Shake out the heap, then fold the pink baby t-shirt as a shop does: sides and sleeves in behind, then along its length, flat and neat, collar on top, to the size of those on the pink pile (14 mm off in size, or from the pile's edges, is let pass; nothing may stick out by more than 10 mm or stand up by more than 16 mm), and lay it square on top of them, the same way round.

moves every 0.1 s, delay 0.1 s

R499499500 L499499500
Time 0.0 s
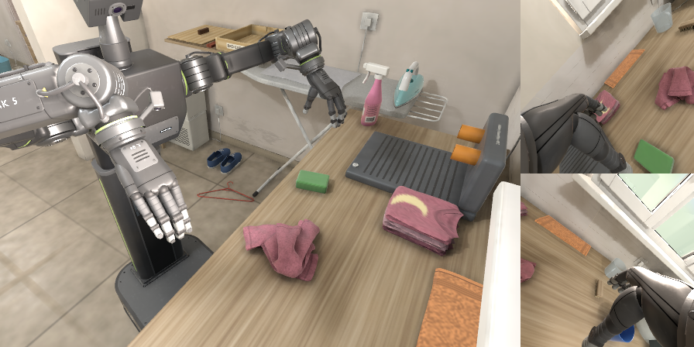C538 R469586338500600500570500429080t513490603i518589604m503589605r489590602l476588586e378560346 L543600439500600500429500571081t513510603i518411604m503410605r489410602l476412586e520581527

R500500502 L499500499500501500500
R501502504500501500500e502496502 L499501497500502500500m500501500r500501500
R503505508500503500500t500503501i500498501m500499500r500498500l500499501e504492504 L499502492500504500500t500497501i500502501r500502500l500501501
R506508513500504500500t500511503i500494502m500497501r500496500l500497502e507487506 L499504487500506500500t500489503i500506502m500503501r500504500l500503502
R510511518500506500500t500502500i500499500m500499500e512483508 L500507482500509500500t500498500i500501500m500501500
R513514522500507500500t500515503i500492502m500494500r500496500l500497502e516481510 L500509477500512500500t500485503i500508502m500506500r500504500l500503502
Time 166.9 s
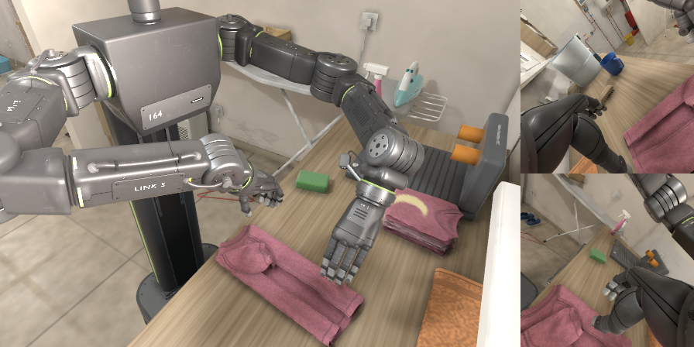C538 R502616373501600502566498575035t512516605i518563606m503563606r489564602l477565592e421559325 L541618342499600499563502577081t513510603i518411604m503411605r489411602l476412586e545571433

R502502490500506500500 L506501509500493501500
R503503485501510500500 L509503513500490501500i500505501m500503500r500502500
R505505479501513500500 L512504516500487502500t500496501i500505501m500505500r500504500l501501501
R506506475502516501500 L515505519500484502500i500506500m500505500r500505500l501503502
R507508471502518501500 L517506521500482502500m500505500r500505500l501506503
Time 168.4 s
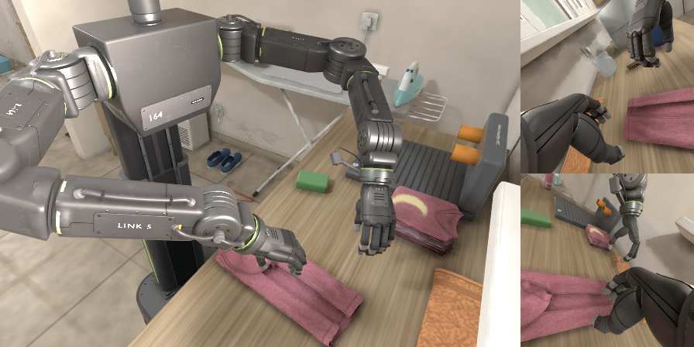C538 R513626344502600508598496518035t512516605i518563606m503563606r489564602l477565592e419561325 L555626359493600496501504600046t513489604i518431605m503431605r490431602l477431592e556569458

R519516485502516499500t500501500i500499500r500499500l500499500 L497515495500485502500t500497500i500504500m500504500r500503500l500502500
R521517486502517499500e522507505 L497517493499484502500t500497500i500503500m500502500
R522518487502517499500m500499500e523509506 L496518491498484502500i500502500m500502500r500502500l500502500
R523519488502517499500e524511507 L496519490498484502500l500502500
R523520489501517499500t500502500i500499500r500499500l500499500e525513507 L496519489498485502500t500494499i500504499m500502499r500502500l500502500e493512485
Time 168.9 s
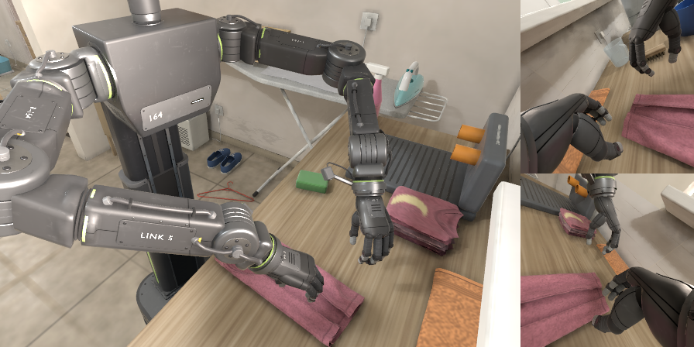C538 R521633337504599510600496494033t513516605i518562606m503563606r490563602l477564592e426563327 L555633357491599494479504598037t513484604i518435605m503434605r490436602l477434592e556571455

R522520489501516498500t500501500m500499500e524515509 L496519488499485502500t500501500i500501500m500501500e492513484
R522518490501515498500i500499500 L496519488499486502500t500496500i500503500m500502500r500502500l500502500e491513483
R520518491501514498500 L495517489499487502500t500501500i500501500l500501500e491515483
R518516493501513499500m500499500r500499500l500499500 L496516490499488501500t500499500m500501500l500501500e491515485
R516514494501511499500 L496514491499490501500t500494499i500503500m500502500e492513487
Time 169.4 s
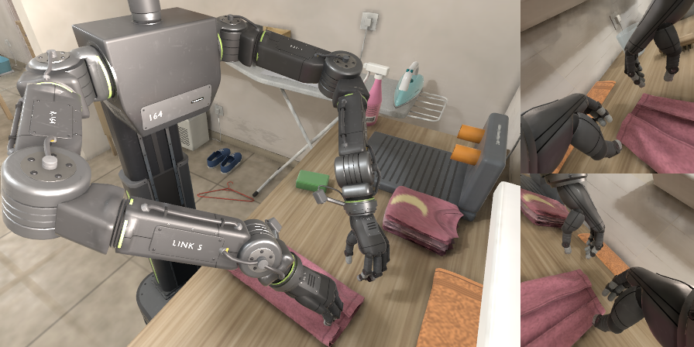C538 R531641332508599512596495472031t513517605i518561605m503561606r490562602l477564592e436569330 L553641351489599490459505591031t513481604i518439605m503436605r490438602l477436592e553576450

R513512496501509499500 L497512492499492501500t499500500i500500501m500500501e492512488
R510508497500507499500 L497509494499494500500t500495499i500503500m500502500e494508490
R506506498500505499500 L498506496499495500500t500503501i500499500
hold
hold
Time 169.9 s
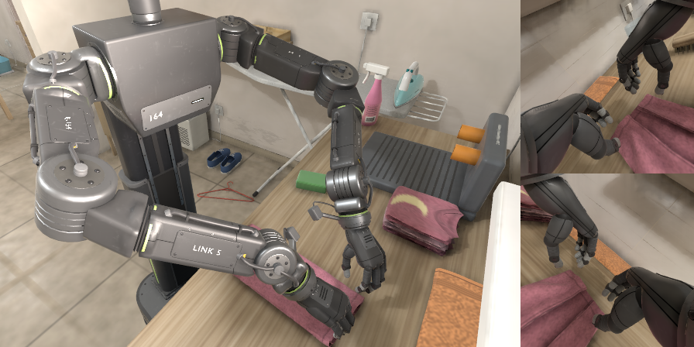C538 R537646330511599512592495460031t513517605i518561605m503561606r490561602l477563592e441573333 L553646348489599488448505586026t513478604i518441605m503438605r490439602l477437592e550580446

hold
hold
R499501501 L499501501
R499503501 L499503501
R500507501 L499507501
R500510501 L499511501
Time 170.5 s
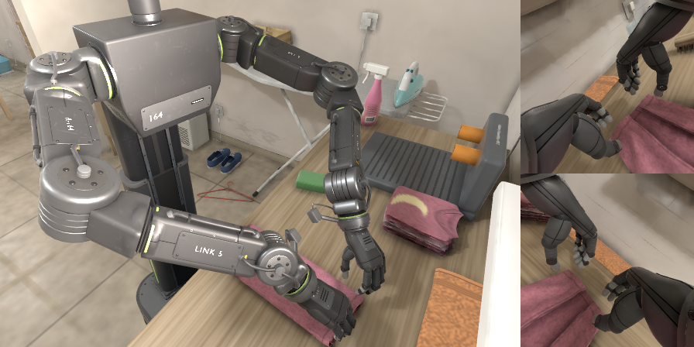C538 R537647330511599512591494459031t513517605i518561605m503561606r490561602l477563592e442574333 L553647347490599487447505585030t513481605i518439605m503439605r490439602l477437592e550581445

R499514501500500501500 L500514501501500500500
R499516501 L499516500
R499517501 L499517500
R500517501 L499517500500500501500
R499516501 L500516501
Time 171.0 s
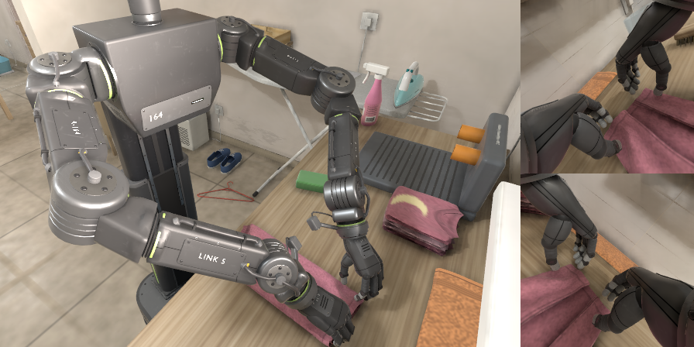C538 R537652330510599512591495460031t513517605i518561605m503561606r490561602l477563592e443578335 L553652347489599488448504585030t513482605i518439605m503439605r490439602l477437592e548584444

R499514501501501501500 L500514501
R499511501 L500511501500500500500
R499508501 L499508501
hold
Rt500501500
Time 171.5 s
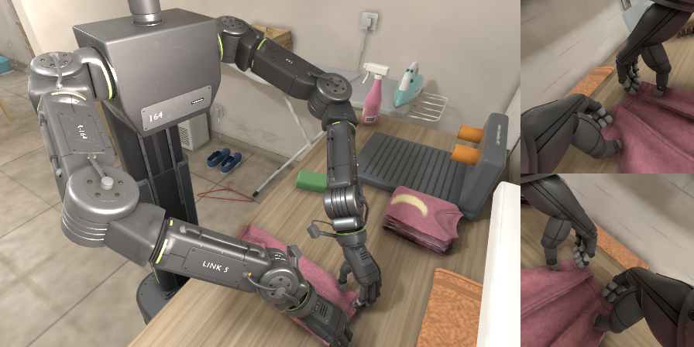C538 R538658329510599513591497459031t513517605i518561605m503561606r490561602l477563592e445581337 L553658347488599488447504585030t513482605i518439605m503439605r490439602l477437592e547587443

hold
Lt499501500
Lm500501501
L499502501
Rt500504499i500498499m500499499r500495500l500495500 Lt500499500i500501500m500500501r500504500l500504500
R498501501t501510498i500494499m500497499r500494500l500494500 L498502502501500500500t500491498i500505499m500501499r500506500l500506500
R498501502t501517496i500491498m500495499 Lt501485496i500508498m500503499
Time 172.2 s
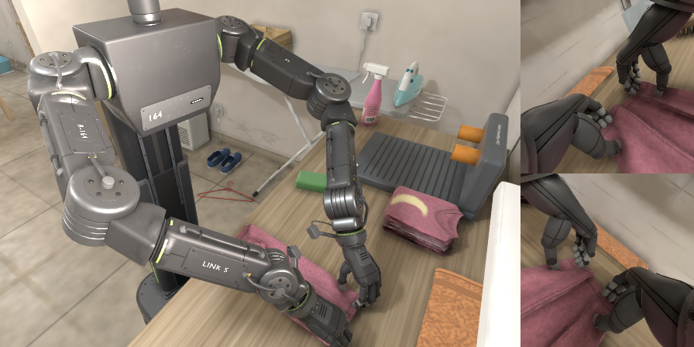C538 R538658330509599513591497459029t513518604i518560605m503560605r490560602l476562592e445582337 L553658347489599488447504585030t513482605i518440605m503439605r490439602l477438592e547588443

R497501502t501516496i500492498r500497500 L498502503t501482495i500509498m500505499r500503500l500503500
R497500502t501512497i500494499m500495499r500497500l500497500 L498501503r500502500l500502500
R496500502t500507498i500495499m500496499r500496500l500496500 L498501504i500504499m500504500r500502500l500502500
R496499502t500505499m500496500 L497501504t500496499i500504499m500504500r500503500l500503500
R496499503t500505499i499496500m500496500r500497500l501497500 L498501504501500501500
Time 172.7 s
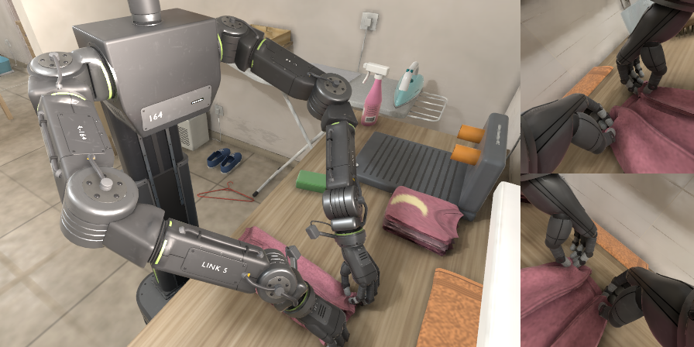C538 R537659330510599513591497459004t514535601i518551603m503554604r490553602l476555592e444582337 L552658348489599489448504585005t514464600i518449603m504443604r490445602l477444592e547588443

R496499502500500501500t500505498i499495499r500497500l501497500 L498501504t500496500i499504500m500503500r500502500l500503500
R497500502t500506498i500494499m501496499r500497500l500497500 L498501504t500495499m500503500r500502500
R497500502i500494498m501496499r500496500l500497500 L497501504i500505499m500503500r500502500l500502500
R497500503t500507497i500494498 L497501504t500494498i500506498m500504500r500503500l500503500
R496500503t500508497i499493498m500496499l500498500 L497501504r500503500
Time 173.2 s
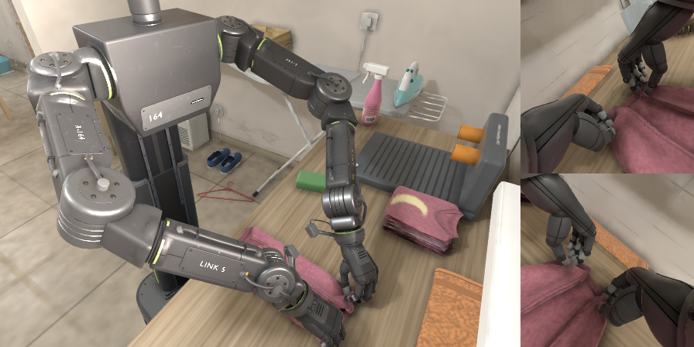C538 R536659330509599513591497459002t514536601i518549604m504551604r489549602l477550592e444582336 L552658349488599489448503585002t514463601i517450604m504447604r490449602l476447592e547587444

R496500502r500498500 L498501504
R496500502 L498501504t500493497i500507498r500502500l501501500
R496500502t500509497m500497499r500498500l500499500e502497500 L498501504m500503499
R497499502i500492498e502496500 L498500504l500501500
Rm500496499e502497501 L498499503r500501500
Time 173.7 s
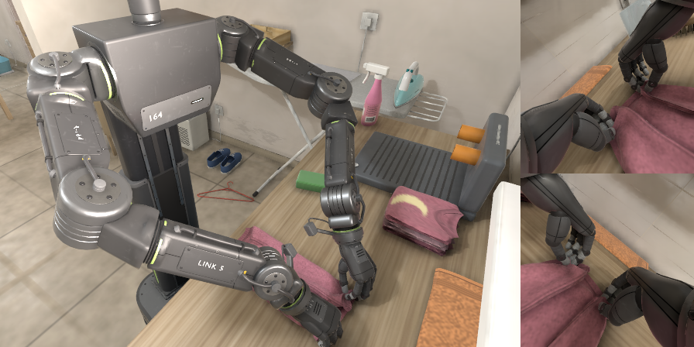C538 R535658331509599513591497459001t514536602i517549604m504550604r489547603l477548592e443581336 L551658350488599489448503585000t514462601i518450604m504449604r490452602l477450592e548588445

R498497501t500509496r500498499l500499500 L499498502i499507498m500503500l500501500
R498497501t500510496i500491497m500495499r500497499 L499497501501500500500
R498497501l500498500 Lt501492497i499508498r500501500
Lm500503499l500501500
Rt500511496 Lt501491497i500508497r500501500
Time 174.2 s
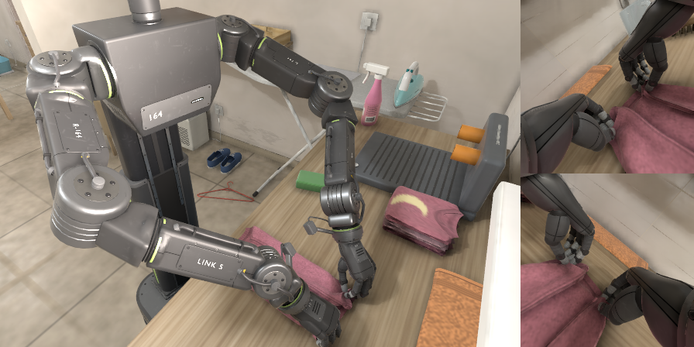C538 R534658331509599513591498459001t514535602i518549605m503548605r489545602l477546592e443580335 L551658350488599490448502585000t514463601i517451605m504450604r490453602l477451592e548587445

Rr500499500 Li500509497m500503499r500501500l500502500
Lr500501500
Rt500512495i499490496m500495498r500498500 Lt501490496r500501500
Rl500499500 Lm500504499r500501500
hold
Ri500490497 Lr500501500l500501500
Li499510497
hold
Ri500490496 Lt501489495r500501500
Rm501495498 Li499510496
Lm500504499
hold
R498499502t500513495 L499499501
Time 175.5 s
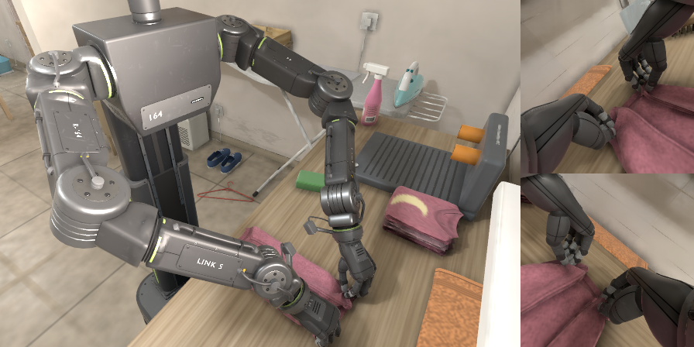C538 R534658331509599513591497459000t514535603i518549605m504548605r489543602l476544592e442580335 L551658350488599490448502585000t514463602i517451605m503452605r490456602l477454592e548587445

R498497502 L499498502l500501500
R497495502 L499496502499499500500
R497492502i499489496 L498492503i500511496
R496490502500501499500 L497489504498499499500
R495487503499502498500r500499500 L496486504498499499500
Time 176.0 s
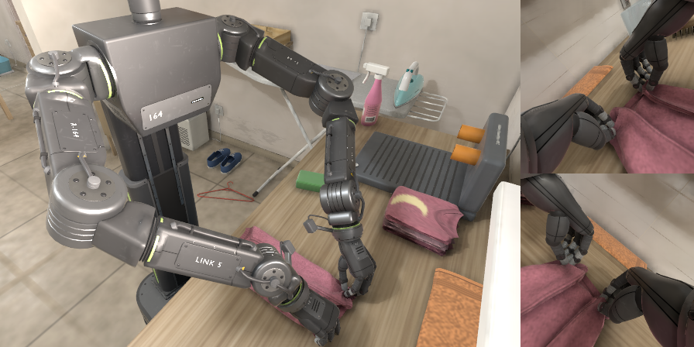C538 R534656331509599513591497459000t515536603i518549606m504548605r489543602l476544592e442579335 L551656350488599490447502585000t514463602i518451605m503452605r490457602l477455592e548587446

R494485503499502497500m500494498l500499500 L496484505498498499500
R493483504499502497500 L496483505498498498500e505494506
R493482504499502497500 L495482505497498498500r500501500e506492508
R492481505498502497500 L494482507497498498500
R491480506498502496500r501499500 L493481508496498498500
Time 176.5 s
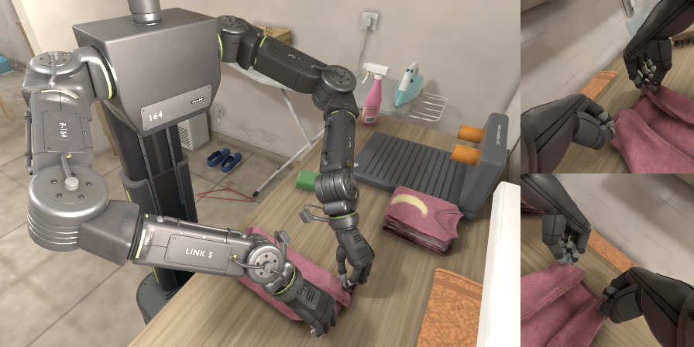C538 R532650332513599511590493456000t514535603i518549606m504548606r489542602l476543592e437578332 L550650352491599486445507583000t514462602i518452605m503454604r490457602l477455592e550585449

R489479508498502495500 L490479510496498497500
R487478510498502495500 L488478512495498497500
R485478511497502495500 L487477513495498497500
R484478512497501494500e480498494 L486478514494498496500
R483479514497501494500e478497494 L485479515494498496500
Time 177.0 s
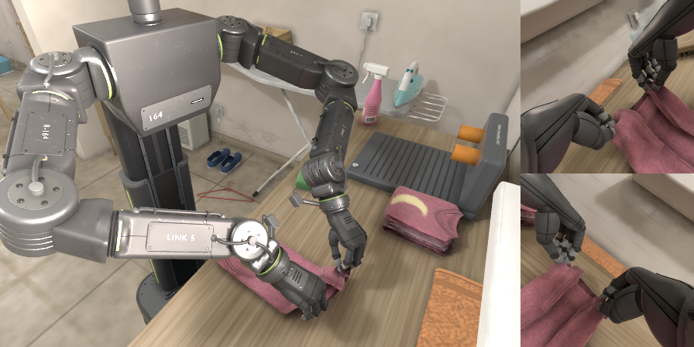C538 R528641335520598507588486454000t514535603i518549606m504548606r490542603l476543592e429577329 L546641356495598479443514581000t513462602i518452605m503454604r490457602l477455592e553583455

R481480515497501494500t500513494 L483480517494499496500
R479481516497501494500 L481480518494499496500
R478481517496501493500 L480481519494499496500
R478484518496501493500 L479484519495499496500e502500511
R479487518497501494500 L480487519495499496500
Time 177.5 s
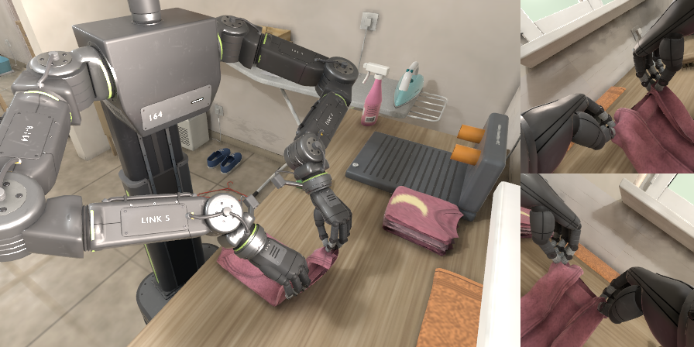C538 R520633341529596502585475454000t514536603i518549606m504548606r490542603l476543592e419577327 L539633362502596471442525578000t513462602i518452605m503454604r490457602l477455592e554583462

R480491518497501494500 L480491518495500496500
R481494517497500494500 L481494518495500497500
R481496517497500494500 L481497517495500497500
R482497516497500495500e486506501 L482498516495500497500
R485499513498500496500 L485498513496500497500t501489496
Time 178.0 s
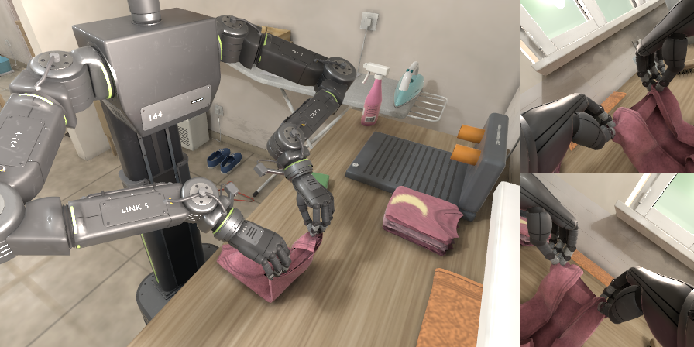C538 R512630348537593497582466454000t515536603i518549606m504548606r490542603l476543592e411580327 L531630369507593464444533575000t513462602i518452605m503454604r490457602l477455592e555585467

R489499510 L489499510497500497500
R493500506499500498500 L493499506
hold
Lt501489495m500503498l500501500
hold
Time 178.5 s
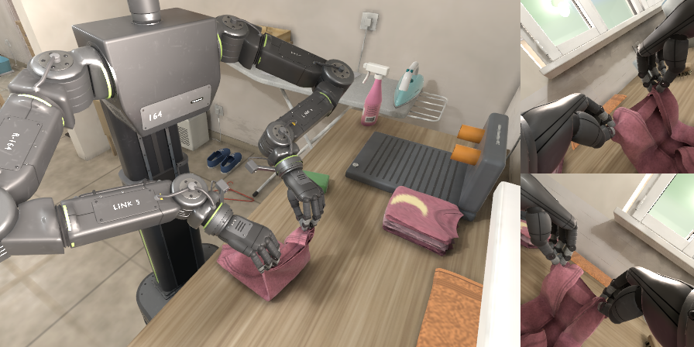C538 R509630350540591495581462455000t515536603i518549606m504548606r490542603l476543592e407582327 L528630372510592461445538574000t513461602i518452605m503453605r490457602l477455592e554588469

hold
Lm501503499
R498499503 L498500503
R495500505500500499500 L495501505499500500500
R491502509499500498500 L491502509498500499500
R486504513498500497500 L486503513497500498500e498506504
R482505515497500496500 L483504516496500497500e497508505
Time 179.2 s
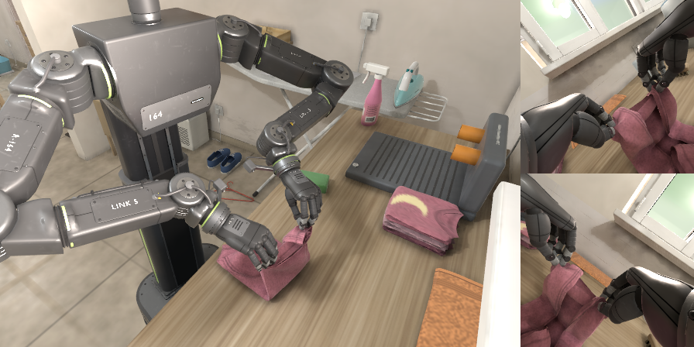C538 R507630352541591495580461455000t515536603i518549606m504548606r490542603l476543592e406583327 L526630374510591460445539574000t513461602i518452605m504453605r490457602l477456592e554589470

R481506516497500496500 L481506517496500497500
R481507516498500496500 L481507517496500497500
R483508516498500496500 L482508516497500498500
R484510515 L484510515497500498500
R484511514498500497500e492509504 L484511514497500498500
